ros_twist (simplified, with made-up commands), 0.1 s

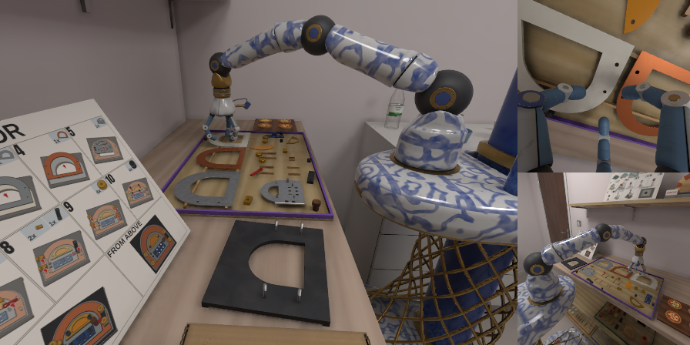R 632 -269 44, 0 -2 -100, 15 99 -2, 56, tips 0 -36 137, 31 18 137, -31 18 137. Base. Camera 451 669 348, 5 -90 -42, -100 -6 1

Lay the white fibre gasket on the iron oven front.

twist: {linear: {x: -0.021, y: -0.039, z: 0.047}, angular: {x: 0.00, y: 0.01, z: -0.58}}
gripper: {position: 0.052}
thumb: {thumb_x: 0.000, thumb_y: 0.037, thumb_z: -0.035}
index: {index_x: -0.026, index_y: -0.020, index_z: -0.041}
middle: {middle_x: 0.029, middle_y: -0.015, middle_z: -0.041}
cmd_vel: {linear: {x: 0.000, y: 0.000}, angular: {z: 0.00}}
